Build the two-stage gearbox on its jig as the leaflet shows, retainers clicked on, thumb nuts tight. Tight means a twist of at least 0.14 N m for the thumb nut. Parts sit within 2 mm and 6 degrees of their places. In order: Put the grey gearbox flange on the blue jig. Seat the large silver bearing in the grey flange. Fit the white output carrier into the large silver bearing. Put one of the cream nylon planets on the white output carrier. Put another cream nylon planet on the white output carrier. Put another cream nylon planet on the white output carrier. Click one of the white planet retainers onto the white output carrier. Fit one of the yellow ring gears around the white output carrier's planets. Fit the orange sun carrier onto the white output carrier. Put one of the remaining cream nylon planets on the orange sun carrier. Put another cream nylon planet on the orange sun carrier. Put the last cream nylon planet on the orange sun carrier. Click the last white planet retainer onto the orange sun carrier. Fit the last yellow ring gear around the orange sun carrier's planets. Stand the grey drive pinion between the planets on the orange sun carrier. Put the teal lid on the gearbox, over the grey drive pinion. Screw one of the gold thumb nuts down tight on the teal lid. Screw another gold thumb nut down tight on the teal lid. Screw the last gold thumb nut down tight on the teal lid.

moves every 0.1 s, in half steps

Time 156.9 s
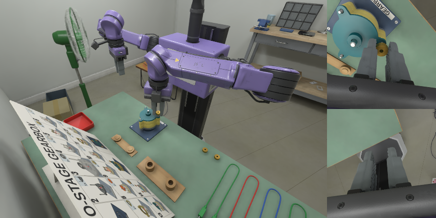C539 R454588431500600500448500585022e425557506 L501602372500600500598500481019e581551347

L502518499
L500512500
hold
hold
hold
L500504500500534500500
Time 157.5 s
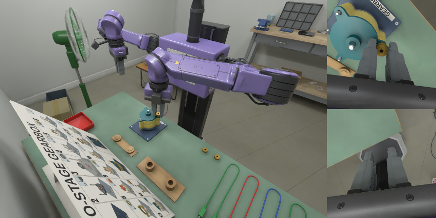C539 R454588431500600500448500585022e425557506 L501603372500600500598500481019e581552347

L500504500500568500500e496524493
L500504500500606500500
L500504500500628500500e492546489
L500504500500642500500
L500504500500648500500e487556489
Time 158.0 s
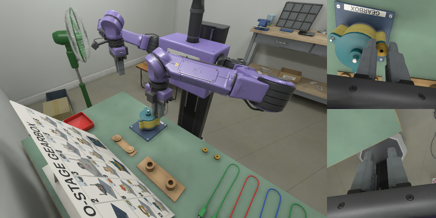C539 R454588431500600500448500585022e425557506 L501603372500600500567500426019e580558345

L500504500500650500500
L500504500500652500500e488560490
L500504500500652500500
L500504500500652500500e484560495
L500504500500652500500
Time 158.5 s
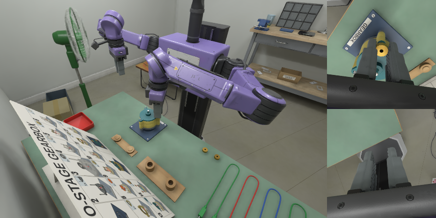C539 R454588431500600500448500585022e425557506 L501603372500600500471500404019e578568344

L500504500500652500500e481558499
L500504500500650500500
L500504500500650500500e491534500
L500504500500650500500e496516500
L500504500500652500500e500508500
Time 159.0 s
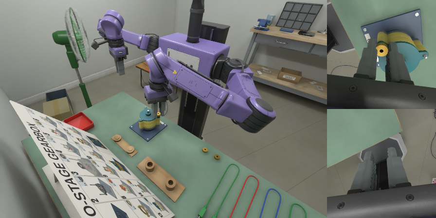C539 R454588431500600500448500585022e425557506 L501603372500600500403500474019e575576343

L500504500500652500500e500506500
L500504500500652500500e502506499
L500504500500652500500e500506500
L500504500500652500500e500502500
L500504500500652500500e500502500
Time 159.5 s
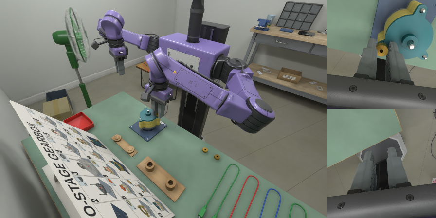C539 R454588431500600500448500585022e425557506 L501603372500600500428500569019e575577344

L500504500500652500500e500504500
L500504500500652500500e500506500
L500504500500650500500e500506500
L500504500500638500500e498498501
L500504500500620500500
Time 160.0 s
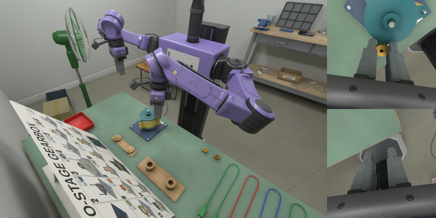C539 R454588431500600500448500585022e425557506 L501603372500600500520500598019e575577344

L500504500500584500500
hold
hold
hold
hold
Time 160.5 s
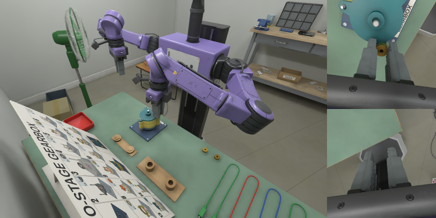C539 R454588431500600500448500585022e425557506 L501603372499600500554500584019e575578344

hold
L500502500501470497514
L500502500502438499510
L499500498500402500500
L500498500500380500500e513456500
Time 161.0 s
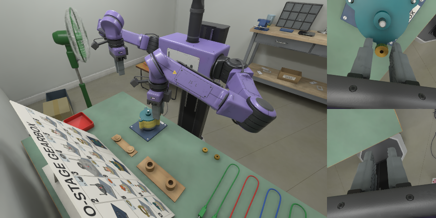C539 R454588431500600500448500585022e425557506 L501604372500600500531499595029e576575343

L500498500498366501500
L500500500500360500500
L500500500500358500500e515452503
L502500499500358500500
L502498499500358500500
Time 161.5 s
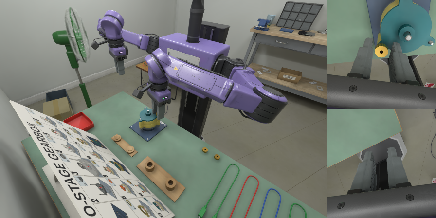C539 R454588431500600500448500585022e425557506 L501604372500600500442500581029e579565344

L500498500500360500500e511454508
L500498500500360500500
L500500500500358500500e510458510
L500500500500358500500
L500500500500358500500e508454514
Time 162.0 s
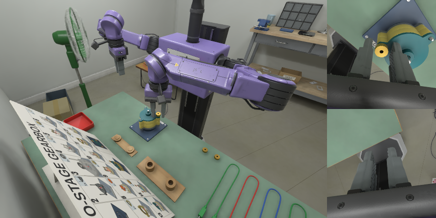C539 R454588431500600500448500585022e425557506 L501604372500600500400500498029e581556346

L500498500500358500500
L500498500500358500500e506456515
L500498500500358500500
L500500500500360500500
L500500500500360500500e502452521
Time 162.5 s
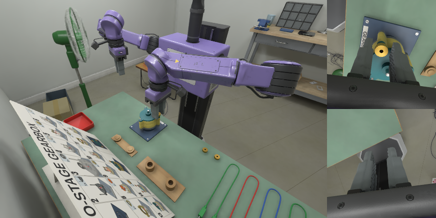C539 R454588431500600500448500585022e425557506 L501604372500600500445500416029e582546349

L500500500500358500500
L500500500500358500500e503454526
L502500499500358500500
L502498499500358500500e501452531
L500498500500358500500
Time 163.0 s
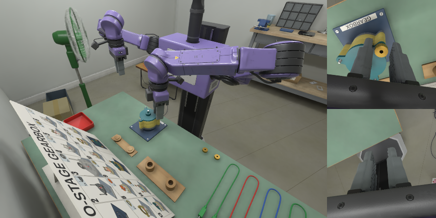C539 R454588431500600500448500585022e425557506 L501604372500600500538500407029e583536355

L500498500500358500500e497450536
L500500500500362500500
L500500500500370500500e496454539
L499500498500388500500
L500498500500422500500
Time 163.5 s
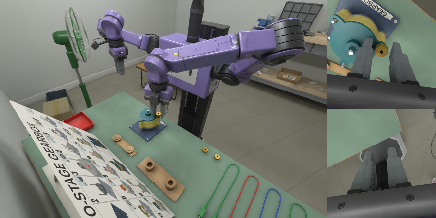C539 R454588431500600500448500585022e425557506 L501604372500600500594500467029e582526362

hold
hold
hold
hold
hold
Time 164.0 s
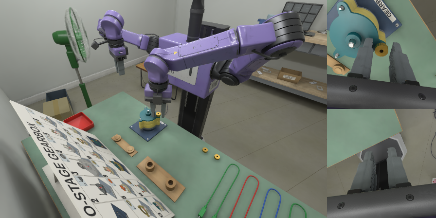C539 R454588431500600500448500585022e425557506 L501604372500600500600500492029e581524364

L500500500500530500480
L500500500500562500500e506528474
L500500500500598500500
L500500500500620500500
L500502500500632500500e506552456
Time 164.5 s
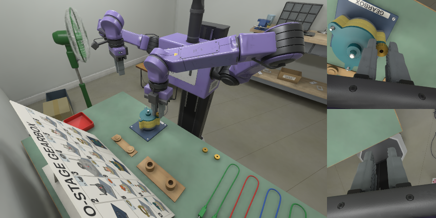C539 R454588431500600500448500585022e425557506 L501604372500600500587500451018e582529360

L500502500500638500500
L500502500501640502500e503556460
L500502500500640500500
L500502500500640500500e501554468
L500502500500640500500
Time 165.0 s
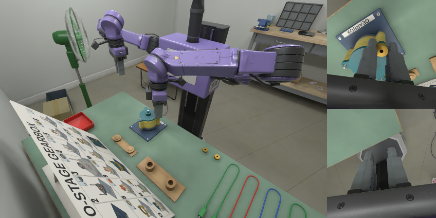C539 R454588431500600500448500585022e425557506 L501604372500600500502500400018e582539353

L500502500500640500500e498556471
L500502500500640500500
L500502500500640500500
L500502500500640500500e496550480
L500502500500640500500
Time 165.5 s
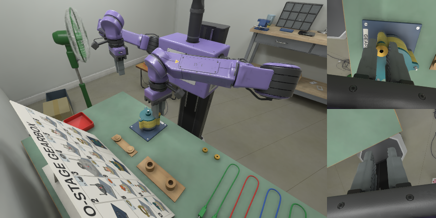C539 R454588431500600500448500585022e425557506 L501604372500600500425500434018e582548348

L500502500502640499500e495550482
L500502500502640499500
L500502500500640500500e491550487
L500502500500640500500
L500502500500640500500e492550489
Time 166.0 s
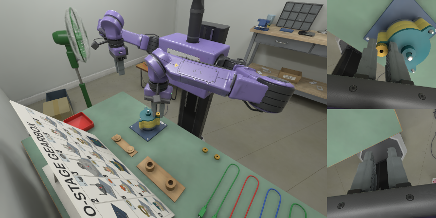C539 R454588431500600500448500585022e425557506 L501604372500600500405500532018e580558345

L500502500500640500500
L500502500500640500500e486554491
L500502500500640500500
L500502500500640500500
L500502500500640500500e485552497
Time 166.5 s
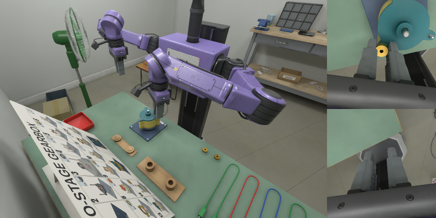C539 R454588431500600500448500585022e425557506 L501604372500600500472500596018e578567344

L500502500500640500500
L500502500500640500500
L500502500500638500500e485550501
L500502500500628500500
L500502500500612500500
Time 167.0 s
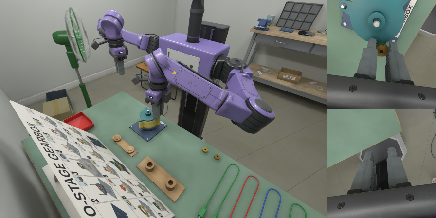C539 R454588431500600500448500585022e425557506 L501604372500600500560500580018e575577344

L500502500500576500500
L500502500500542500500
hold
hold
hold
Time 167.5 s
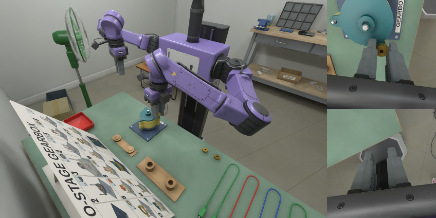C539 R454588431500600500448500585022e425557506 L501604372500600500578500563018e574580344

hold
L502502499500468500515e500498500
L502500499500432500511
L500500500500394500500
L500498500500372500500
L501498502500360500500e515450499
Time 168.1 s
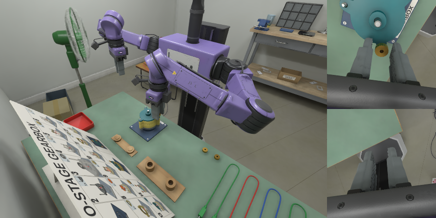C539 R454588431500600500448500585022e425557506 L501604372501600500542500591029e575576343

L500498500501354502500
L500500500501352502500
L500500500500350500500e515450503
L500500500500350500500
L500498500500350500500
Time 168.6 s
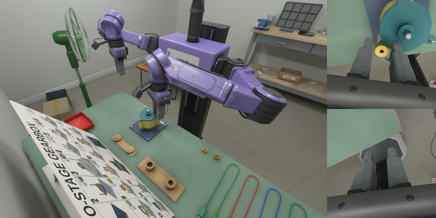C539 R454588431500600500448500585022e425557506 L501604372500600500455500589029e579566344

L500498500500352500500e514450509
L500498500500352500500
L500500500500352500500e510454510
L500500500500350500500
L500500500500350500500e508452514
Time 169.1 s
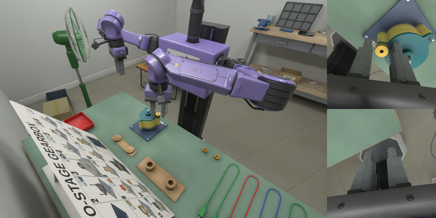C539 R454588431500600500448500585022e425557506 L501604372500600500400500498029e581555346

L500500500500350500500
L500498500500352500500e507454517
L500498500500352500500
L502498499500352500500e504452520
L502500499500350500500
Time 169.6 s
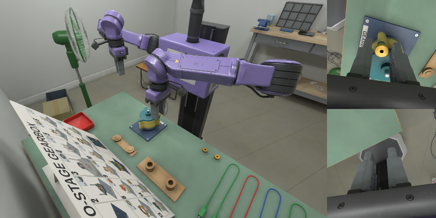C539 R454588431500600500448500585022e425557506 L501604372500600500449500414029e582545349

L502500499500350500500e503450526
L500500500500350500500
L500498500500350500500e499450532
L500498500500350500500
L500498500500352500500e497448536
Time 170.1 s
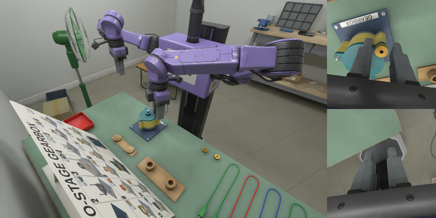C539 R454588431500600500448500585022e425557506 L501604372500600500547500412029e582535355

L500498500500354500500
L500498500500364500500e496452539
L500500500500382500500
L500500500500418500500
hold
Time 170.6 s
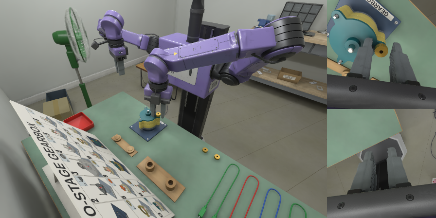C539 R454588431500600500448500585022e425557506 L501604372500600500598500480029e581526363

hold
hold
hold
hold
L500500500500532500479
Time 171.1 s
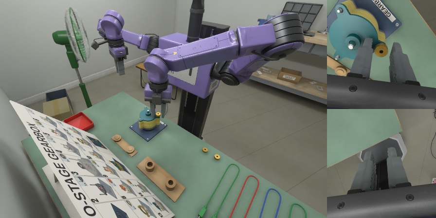C539 R454588431500600500448500585022e425557506 L501604372500600500599500487029e581525364

L500500500500566500500e506528474
L502500499500604500500
L502500499501626502500e509552457
L500500500501640502500
L500500500501646502500e504558457
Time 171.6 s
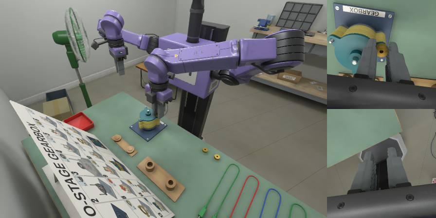C539 R454588431500600500448500585022e425557506 L501604372500600500564500423019e582532358

L500500500500648500500
L500500500500648500500e501558463
L500500500500648500500
L500500500500650500500e498556471
L500500500500650500500
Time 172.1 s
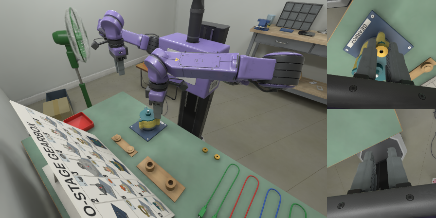C539 R454588431500600500448500585022e425557506 L501604372500600500479500402019e583543351

L500500500500650500500e494554476
L500502500500648500500
L500502500500648500500e494552480
L500502500500648500500
L500502500500648500500e492552484
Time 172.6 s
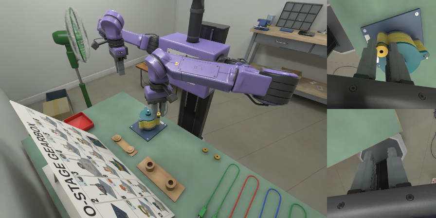C539 R454588431500600500448500585022e425557506 L501604372500600500403500477019e582553347

L500502500500650500500
L500502500500650500500e491554487
L500502500500650500500
L500502500500648500500e488554490
L500502500500648500500
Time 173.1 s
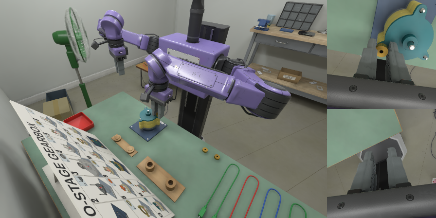C539 R454588431500600500448500585022e425557506 L501604372500600500429500571019e580562344

L500502500500648500500e486552494
L500502500500650500500
L502502499500650500500e485560497
L502502499500650500500
L502502499500646500500
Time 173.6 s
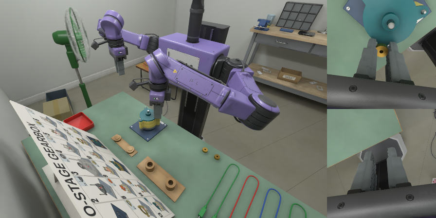C539 R454588431500600500448500585022e425557506 L501604372500600500513500599019e577573343

L502502499500636500500
L500502500500618500500e486546503
L500502500500582500500
hold
hold
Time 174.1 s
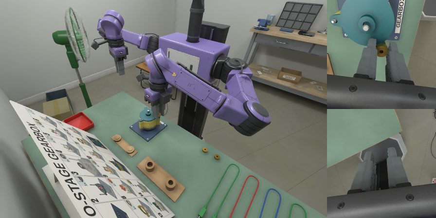C539 R454588431500600500448500585022e425557506 L501604372500600500576500564019e574580344

L500502500500506500500
hold
hold
L500500500500468500515
L500500500500432500510
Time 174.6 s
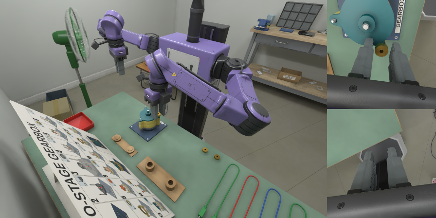C539 R454588431500600500448500585022e425557506 L501604372500600500573500568034e574580344

L500500500500394500500e513462495
L500498500500372500500
L500498500500360500500
L500498500500354500500e518450499
L500500500501354502500
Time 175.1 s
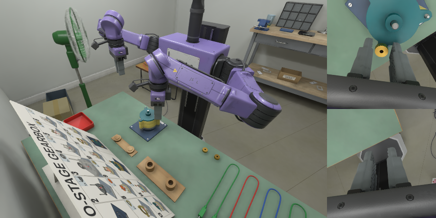C539 R454588431500600500448500585022e425557506 L501604372500600500494500600029e577571343

L500500500501352502500
L500500500500352500500e518450504
L500498500500352500500
L500498500500352500500e511452508
L500498500500352500500
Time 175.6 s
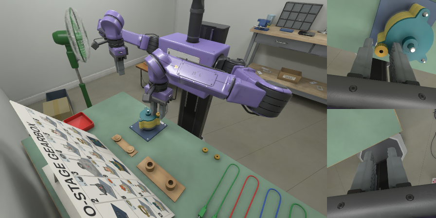C539 R454588431500600500448500585022e425557506 L501604372500600500412500547029e580561344

L502500499500352500500e510454510
L502500499500354500500
L500500500500354500500e508454514
L500498500500352500500
L500498500500352500500e505452518
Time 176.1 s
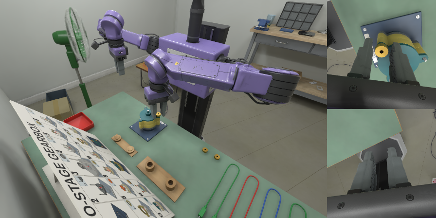C539 R454588431500600500448500585022e425557506 L501604372500600500413500451029e582552347

L500498500500352500500
L500500500500352500500e504454520
L500500500500352500500
L500500500500352500500e502452524
L500498500500352500500
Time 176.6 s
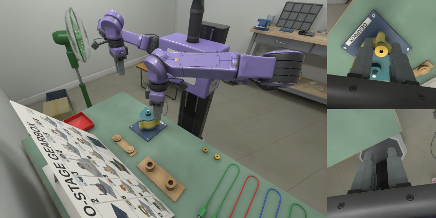C539 R454588431500600500448500585022e425557506 L501604372500600500496500400029e582542351

L500498500500352500500e500450530
L502500499500352500500
L500500500500352500500e499448537
L500498500500354500500
L500498500500366500500e496450539
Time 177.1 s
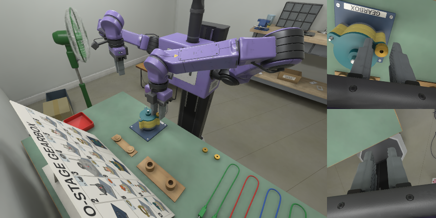C539 R454588431500600500448500585022e425557506 L501604372500600500582500443029e582531358

L500498500500382500500
L502500499500420500500
L501500497500456500500
hold
L500500500
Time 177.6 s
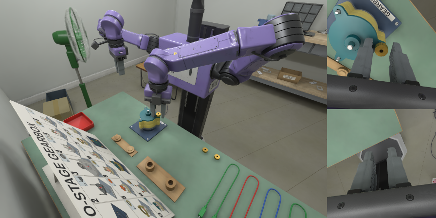C539 R454588431500600500448500585022e425557506 L501604372500600500599500484029e581525363

hold
hold
L500500500500532500480
L500500500500566500500e506530474
L500500500500604500500
L500500500501626502500e509554457
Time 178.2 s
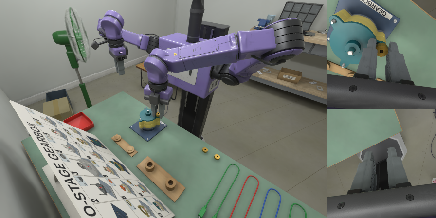C539 R454588431500600500448500585022e425557506 L501604372501600500594499465019e582528361

L500500500501640502500
L500500500501646502500e505558459
L500500500500648500500
L500500500500648500500e502556465
L500500500500648500500
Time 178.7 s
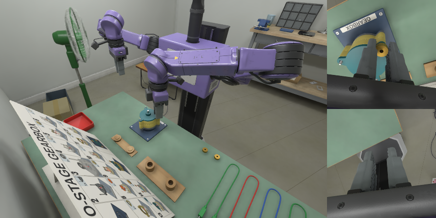C539 R454588431500600500448500585022e425557506 L501604372500600500515500401019e582539353

L502500499500648500500e500556470
L502500499500648500500
L502500499500648500500e497552477
L500500500500648500500
L500500500500648500500e494552480
